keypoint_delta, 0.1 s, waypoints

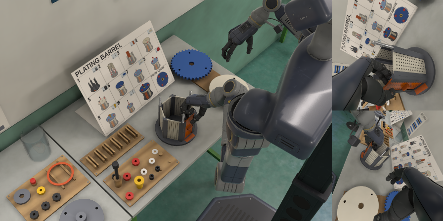R 305 1096 1152, 0 100 0, -91 0 -40, 84, tips 15 -3 124, 24 96 125, 6 96 125, -10 40 66, -21 39 60. L 115 1216 922, -32 90 -31, 75 3 -66, 16, tips 15 -31 124, 24 -62 126, 6 -62 125, -10 -41 64, -21 -39 58. Base. Camera 1331, 2 78 62, 100 -2 0

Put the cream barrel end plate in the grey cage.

R497519494503501503496501497t500500500i500500500m500500500l500500500 L501470500501501498495500504t500500500i500500500m500500500r500500501l500500501 B500500500
